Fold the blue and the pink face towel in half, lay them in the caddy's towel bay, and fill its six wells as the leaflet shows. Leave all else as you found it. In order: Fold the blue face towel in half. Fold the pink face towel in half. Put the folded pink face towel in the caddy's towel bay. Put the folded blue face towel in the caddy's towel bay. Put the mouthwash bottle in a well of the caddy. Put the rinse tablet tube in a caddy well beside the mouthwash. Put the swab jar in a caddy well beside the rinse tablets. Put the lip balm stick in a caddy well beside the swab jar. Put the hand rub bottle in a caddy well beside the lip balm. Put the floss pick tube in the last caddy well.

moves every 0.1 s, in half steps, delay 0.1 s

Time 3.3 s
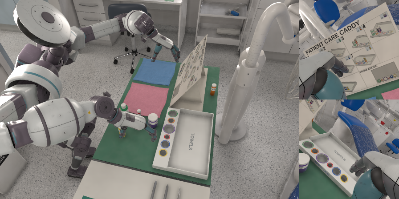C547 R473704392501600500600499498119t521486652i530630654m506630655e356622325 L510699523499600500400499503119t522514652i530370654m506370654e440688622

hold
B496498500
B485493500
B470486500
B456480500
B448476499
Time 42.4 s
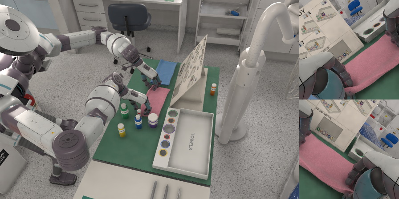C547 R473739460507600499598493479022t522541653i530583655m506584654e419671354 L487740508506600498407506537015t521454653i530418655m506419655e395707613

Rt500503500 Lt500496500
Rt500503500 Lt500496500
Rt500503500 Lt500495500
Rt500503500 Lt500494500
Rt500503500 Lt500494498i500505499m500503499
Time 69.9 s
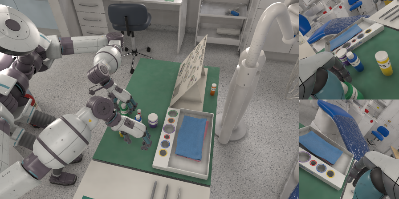C547 R473701381500600500597500475045t521525653i530591654m506591655e365667309 L450729450499600500403499525048t521476653i530408655m506408654e429696571

Lt500496500i500505500m500505500
Lt500496500i500505500m500505500
Lt500496500i500505500m500505500
Lt500501500i500505500m500505500
Li500506500m500499500
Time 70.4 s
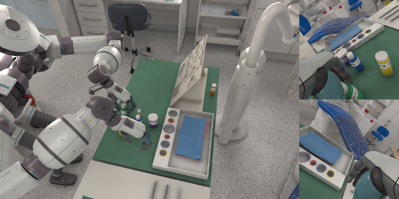C547 R473701381500600500597500475045t521525653i530591654m506591655e365667309 L450728450499600500403499525036t522472653i530416655m506415655e429696571

Lt500496499i500501499m500500499
Lt500490499i500502499m500501500
Lt501490499i500503499m500503500
Lt501494499
Lt500493499m500503499
hold
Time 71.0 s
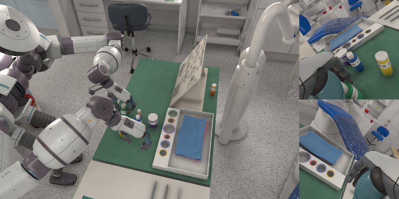C547 R473701381500600500597500475045t521525653i530591654m506591655e365667309 L450728450499600500403499525035t522471653i530417655m506415655e429696571

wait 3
L500496500
L501480501
L507458501
L523432503
L541414507e508450500
L561412511t501491498i499505498m500504498e507444501
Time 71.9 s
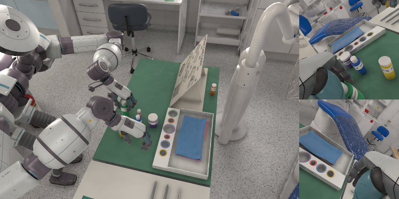C547 R473701381500600500597500475045t521525653i530591654m506591655e365667309 L451723451499600500403499525035t521471653i530417655m506415655e430693571

L575422511500500497500t501490498i499506498e506452500
L588446507e506470494
L599468504i500506499e506482492
L607490501e506492489
L612500500e507498482
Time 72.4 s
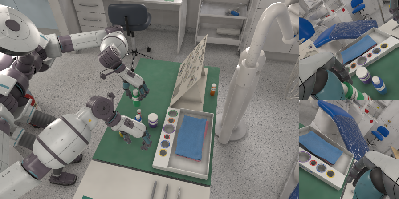C547 R473701381500600500597500475045t521525653i530591654m506591655e365667309 L471705452499600500403499525034t522471653i529417654m506415654e432683570

L610510498e509504477
L608518495e509508475
L608524495e510508470
L608528493e512508463
L605530493e513508459
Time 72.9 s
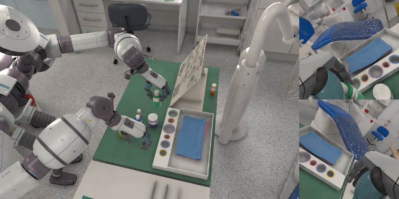C547 R473701381500600500597500475045t521525653i530591654m506591655e365667309 L498707451499600500403499525034t522471653i530417654m506415654e434683563

L598530491e510510462
L568536495e506514475
L535538496
L511526500
L503510500
